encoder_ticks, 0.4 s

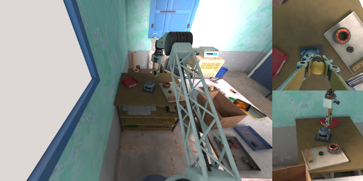R joints 1 63 48 0 69 -145, 1085 -12 220, 0 0 -100, -58 -81 0, 29. Torso joints 199. Base. Camera 64 211 837, 75 1 -66, 1 -100 0
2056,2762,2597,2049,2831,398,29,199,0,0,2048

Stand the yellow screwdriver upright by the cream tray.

2059,2739,2614,2049,2836,460,0,199,0,0,2048
